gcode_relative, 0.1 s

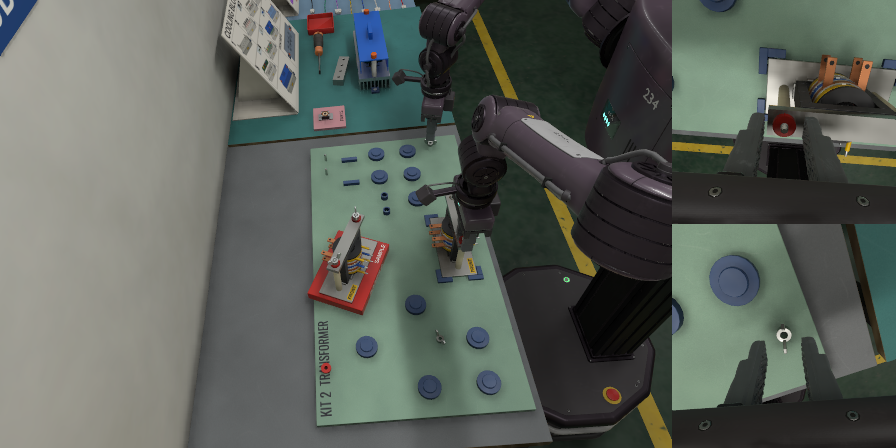R 381 -317 840, 0 0 -100, -29 -96 0, 28. L 383 59 903, 0 0 -100, 1 -100 0, 31. Base. Camera 587 587 1659, 4 -61 -79, -100 4 -9

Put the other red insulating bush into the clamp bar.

T2 G91 G1 X0.7 Y0.0 Z6.1
